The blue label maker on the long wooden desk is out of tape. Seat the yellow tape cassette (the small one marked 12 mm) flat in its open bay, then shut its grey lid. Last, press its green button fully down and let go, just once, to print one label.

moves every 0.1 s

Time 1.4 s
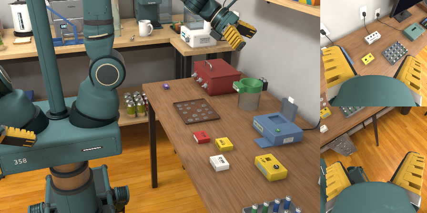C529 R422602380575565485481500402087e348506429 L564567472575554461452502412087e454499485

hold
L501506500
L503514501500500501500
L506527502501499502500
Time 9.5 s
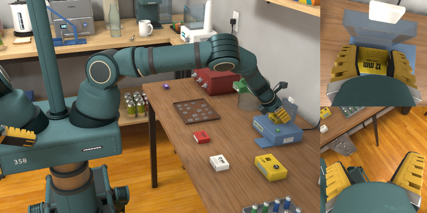C529 R422602380575565485481500402087e348506429 L622664526561577516526500403055e544575470

L500508500
L500505500
hold
hold
L500500500
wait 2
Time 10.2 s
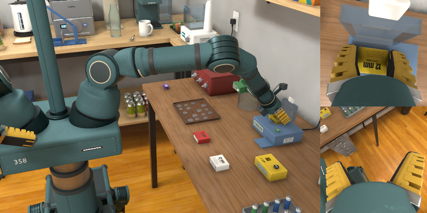C529 R422602380575565485481500402087e348506429 L622666526561577516526500403055e545577470

hold
L500501500500500500510
hold
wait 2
L500499500
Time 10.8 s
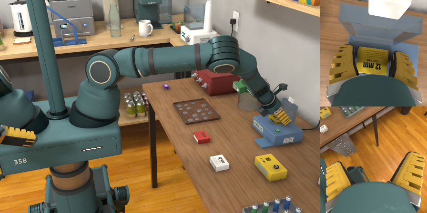C529 R422602380575565485481500402087e348506429 L622666526561577516526500403064e545577470

L500493500
L500485500500500501475
L500472501499500502500
L501460501499500502460
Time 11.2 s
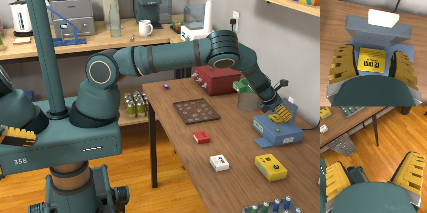C529 R422602380575565485481500402087e348506429 L622660526560578516526500403064e544571471

L504453502499500503460e492470500
L509451503500500503460
L519464505500500502460
L531478509500499501473
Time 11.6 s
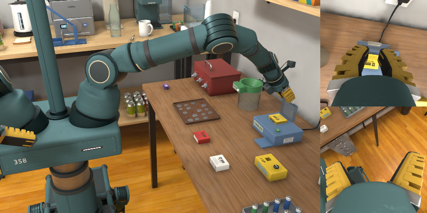C529 R421602380575565485481500402087e348506428 L626641528558580516526500403012e541562471

L533497509
L530509508
L520516505
L508518502
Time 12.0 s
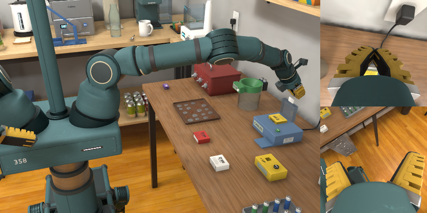C529 R422602380575565485481500402087e348506429 L638643531556581516527501404000e545574477

L502513500
hold
hold
hold
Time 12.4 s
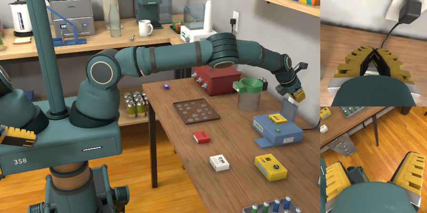C529 R422602380575565485481500402087e348506429 L638646531557581516527500404000e545576478

L492497497
L483495495
L473495493e493473484
L468499492
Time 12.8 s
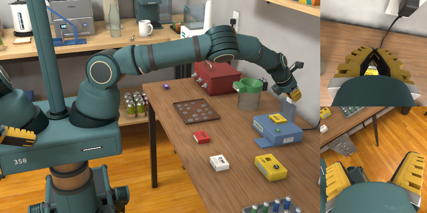C529 R421602380575565485481500402087e348506429 L632644529557580516527500404000e544569474

L465506490
L467511491
L471516492
L476519494e499499493
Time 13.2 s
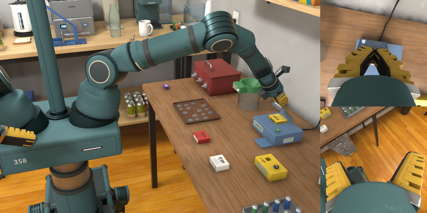C529 R421602380575565485481500402087e348506429 L618648526557580516527500404000e540559471

L481522494
L485522496
L489519497
L492517498
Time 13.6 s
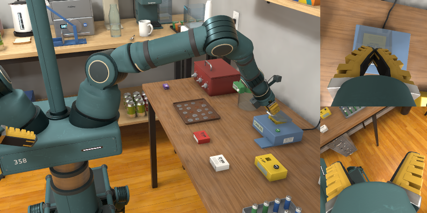C529 R422602380575565485481500402087e348506429 L611657524557580516527500404000e541563468

L495514498
L497511499
L498508500
L499506500
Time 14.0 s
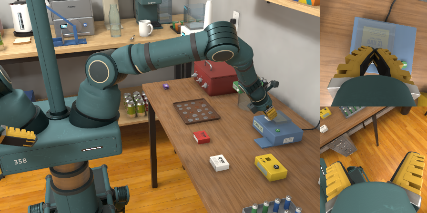C529 R422602380575565485481500402087e348506429 L610662523557580516527500404000e542566467

hold
hold
hold
L500496498
L501489495
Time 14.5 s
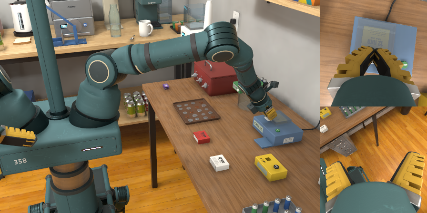C529 R422602380575565485481500402087e348506429 L610661523557581516527500404000e542566467

L504487482
L507491468
L509497458e493493480
L510501457e494497480
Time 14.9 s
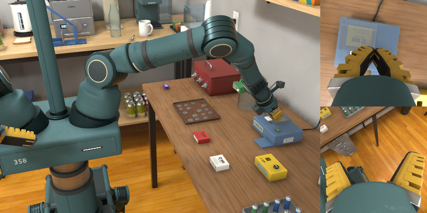C529 R422602380575565485481500402087e348506429 L612658511557581516527500404000e539561461

L507508467e497504484
L504514481e501512489
L502517491e503515493
L501515497e503514496
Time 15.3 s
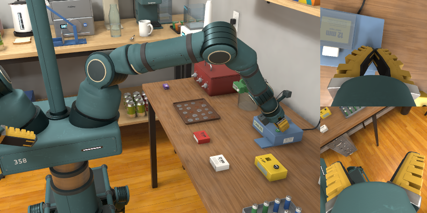C529 R422602380575565485481500402087e348506429 L614663502557581516527500404000e539564456

L500511500e503511498
L500508500e502508498
Le501505499
hold
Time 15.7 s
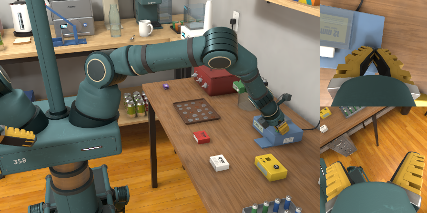C529 R421602380575565485481500402087e348506428 L615665501557580516527500404000e539567455

hold
L499505501
hold
L499504501
L499498501
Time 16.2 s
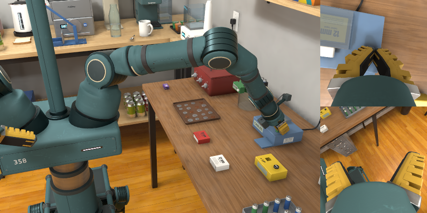C529 R421602380575565485481500402087e348506429 L615665501557580516527500404000e539567455

L498490500499500500513
L494477499
L489467497500501498540
L480463495501501498540
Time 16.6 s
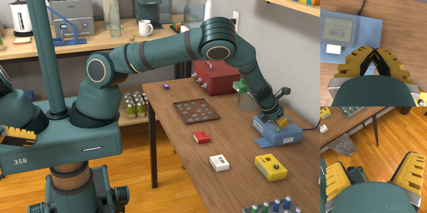C529 R422602380575565485481500402087e348506429 L612656501558580515526500403000e536559455

L473465493500500498540
L472467492500500498540e477468485
L475472494500500499540e479473487
L482479495500500499529e484479493
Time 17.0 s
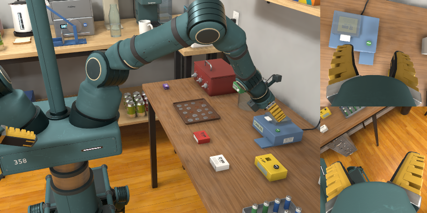C529 R421602380575565485481500402087e348506429 L601642498560578516526499403077e527546449

L488486497e489485496
L493493498e494492498
Le498497500
hold
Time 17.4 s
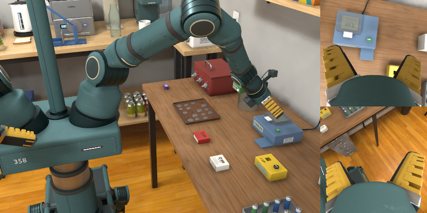C529 R421602380575565485481500402087e348506428 L598639497561578516526499403087e524541448

hold
hold
hold
hold
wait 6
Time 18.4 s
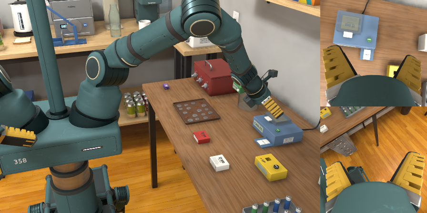C529 R422602380575565485481500402087e348506428 L598639497561578516526499403087e524541448

hold
hold
hold
hold
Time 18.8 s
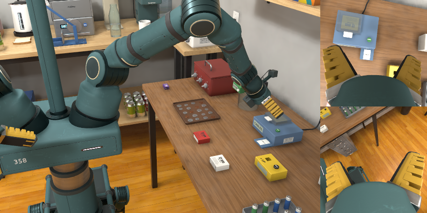C529 R422602380575565485481500402087e348506428 L598639497561578516526499403087e524541448

hold
hold
hold
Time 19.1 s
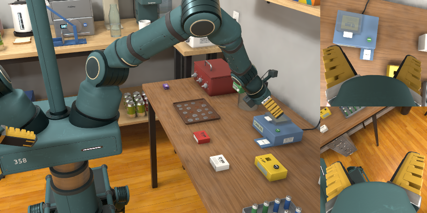C529 R422602380575565485481500402087e348506428 L598639497561578516526499403087e524541448

hold
hold
hold
hold
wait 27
done
